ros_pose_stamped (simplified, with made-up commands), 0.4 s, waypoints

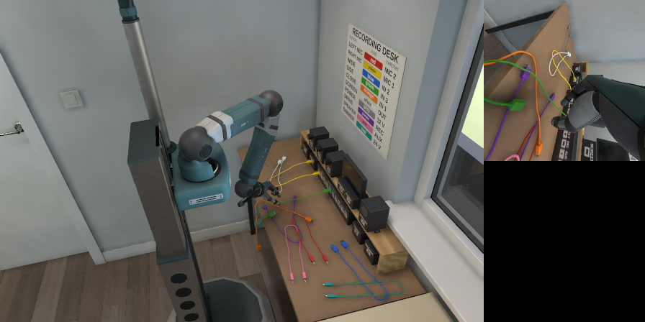R 367 158 92, 61 -20 -76, 35 94 4, 17, tips 15 25 125, 15 69 126, 6 43 74. Base. Camera 72 -998 1219, 10 79 -60, 98 -20 -9
pose: {position: {x: 0.3674, y: 0.1576, z: 0.0918}, orientation: {x: 0.174, y: 0.923, z: -0.042, w: 0.341}}
gripper: {position: 0.0166}
thumb: {thumb_x: 0.0150, thumb_y: 0.0246, thumb_z: 0.1246}
index: {index_x: 0.0152, index_y: 0.0692, index_z: 0.1258}
middle: {middle_x: 0.0058, middle_y: 0.0431, middle_z: 0.0742}
base: {forward: 0.0000, left: 0.0000, turn_left: 0.000}

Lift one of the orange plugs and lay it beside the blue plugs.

pose: {position: {x: 0.3802, y: 0.1546, z: 0.0917}, orientation: {x: 0.197, y: 0.925, z: -0.049, w: 0.322}}
gripper: {position: 0.0168}
thumb: {thumb_x: 0.0151, thumb_y: 0.0245, thumb_z: 0.1246}
index: {index_x: 0.0151, index_y: 0.0690, index_z: 0.1257}
middle: {middle_x: 0.0057, middle_y: 0.0431, middle_z: 0.0743}
base: {forward: -0.0003, left: 0.0000, turn_left: -0.001}
